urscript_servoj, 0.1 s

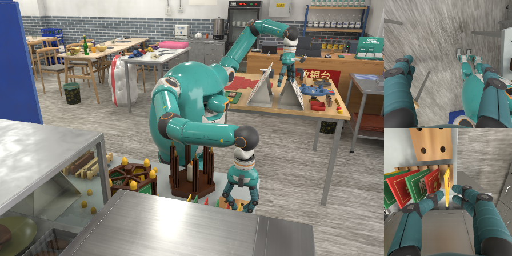R joints 73 62 -41 53 74 -101 -19, 564 -471 168, -1 0 -100, 92 38 -1, 15, tips 0 -17 145, 12 16 147, -12 15 147. L joints 5 136 21 109 -43 85 -61, 340 328 370, 0 0 -100, 0 -100 0, 126, tips 0 75 145, 12 -74 147, -12 -74 147. Torso joints 475. Base. Camera 930 -1156 756, -58 71 -39, 77 63 0
servoj([1.2783, 1.0898, -0.7083, 0.9334, 1.2983, -1.7636, -0.3372]) # right
rq_move(224) # right
set_thumb([0.000, -0.017, 0.145]) # right
set_index([0.012, 0.016, 0.147]) # right
set_middle([-0.012, 0.015, 0.147]) # right
servoj([0.0878, 2.3814, 0.3676, 1.8973, -0.7474, 1.4918, -1.0560]) # left
rq_move(0) # left
set_thumb([0.000, 0.075, 0.145]) # left
set_index([0.012, -0.074, 0.147]) # left
set_middle([-0.012, -0.074, 0.147]) # left
set_torso([0.475])
set_base([0.000, 0.000, 0.0000])

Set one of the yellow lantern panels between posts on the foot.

servoj([1.2718, 1.0763, -0.7118, 0.9186, 1.2917, -1.7466, -0.3430]) # right
rq_move(223) # right
set_middle([-0.012, 0.016, 0.147]) # right
servoj([0.0887, 2.3814, 0.3677, 1.8978, -0.7473, 1.4921, -1.0555]) # left
set_base([0.000, 0.000, -0.0001])
